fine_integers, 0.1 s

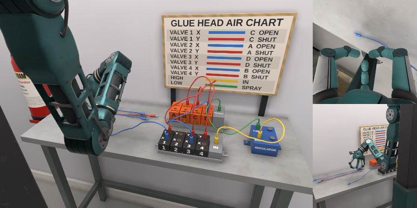R 364 175 119, -7 28 -96, -2 -96 -28, 24, tips 0 -22 135, 17 10 135, -17 10 135. Base. Camera -189 -326 534, 80 35 -48, 37 -93 -5
36439,17456,11897,-28532,162,1081,2360,0,-2168,13538,1661,959,13513,-1683,972,13510,0,0,0

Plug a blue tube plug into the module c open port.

36310,21215,7552,-27000,-2975,1045,1173,0,-1468,13138,661,359,12913,-684,372,12910,-4,0,4
